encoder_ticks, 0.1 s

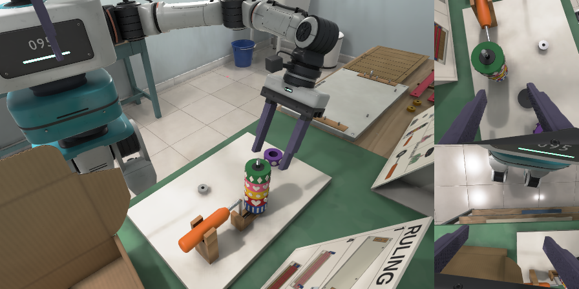R joints 141 22 -93 99 -40 98 -100, 301 -49 380, 0 0 -100, 0 100 0, 128. L joints 97 53 -96 64 116 -85 107, 560 340 143, 5 -39 -92, -99 -11 0, 70. Torso joints 345. Base. Camera 889 10 549, -67 39 -63, 54 84 -5
3657,2294,993,3170,1592,3166,907,128,3150,2653,959,2780,3366,1085,3262,70,345,0,0,2048

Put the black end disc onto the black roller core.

3657,2294,992,3170,1591,3165,907,128,3114,2717,941,2879,3356,1149,3273,70,345,0,0,2048
